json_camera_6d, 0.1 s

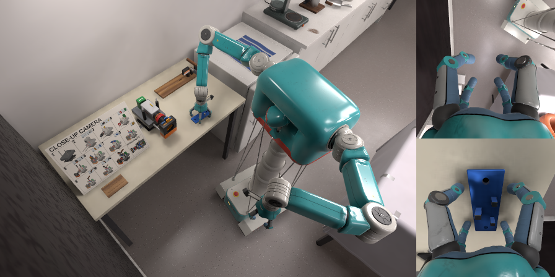R -47 -143 1606, -5 56 83, -4 83 -56, 94, tips 0 -54 123, 54 0 123, 0 53 123, -53 0 123. L 200 282 947, -4 56 83, -24 -81 54, 53, tips 0 33 123, 33 0 123, 0 -33 123, -33 0 123. Base. Camera 2064, 4 -56 -83
{"right": {"position": [-0.047, -0.143, 1.606], "rotation": [0.998, 0.062, 0.012, -0.044, 0.827, -0.561], "gripper": 0.094, "thumb": [0.000, -0.054, 0.123], "index": [0.054, 0.000, 0.123], "middle": [0.000, 0.053, 0.123], "ring": [-0.053, 0.000, 0.123]}, "left": {"position": [0.200, 0.282, 0.947], "rotation": [-0.971, 0.175, -0.164, -0.237, -0.811, 0.536], "gripper": 0.053, "thumb": [0.000, 0.033, 0.123], "index": [0.033, 0.000, 0.123], "middle": [0.000, -0.033, 0.123], "ring": [-0.033, 0.000, 0.123]}, "base": [0.000, 0.000, 0.000]}

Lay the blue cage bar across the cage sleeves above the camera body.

{"right": {"position": [-0.047, -0.143, 1.607], "rotation": [0.998, 0.062, 0.011, -0.046, 0.830, -0.556], "gripper": 0.084, "thumb": [0.000, -0.048, 0.123], "index": [0.048, 0.000, 0.123], "middle": [0.000, 0.048, 0.123], "ring": [-0.048, 0.000, 0.123]}, "left": {"position": [0.200, 0.282, 0.947], "rotation": [-0.971, 0.175, -0.165, -0.237, -0.811, 0.536], "gripper": 0.053, "thumb": [0.000, 0.033, 0.123], "index": [0.032, 0.000, 0.123], "middle": [0.000, -0.033, 0.123], "ring": [-0.033, 0.000, 0.123]}, "base": [0.000, 0.000, 0.000]}
